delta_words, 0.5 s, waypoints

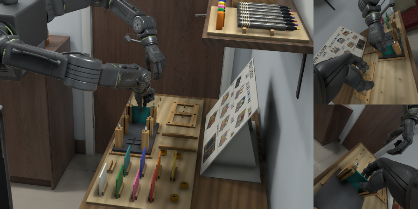R -24 780 1551, 7 100 4, 17 -5 98, 15, tips 13 26 104, 20 53 106, 6 53 105, -8 34 55, -18 33 49. L 11 707 1692, 0 100 0, -52 0 85, 32, tips 13 -17 104, 20 -61 105, 5 -62 106, -9 -34 55, -18 -32 50. Base. Camera 868, 2 44 90, 100 -4 0

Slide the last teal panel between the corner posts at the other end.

R left 8 up 58 near 67 cw 20 tipleft 1 open 4t500498500i500502500m500502500r500500500l500500500 L right 0t500500500i500501500m500500500r500500499l500500500 B500500500
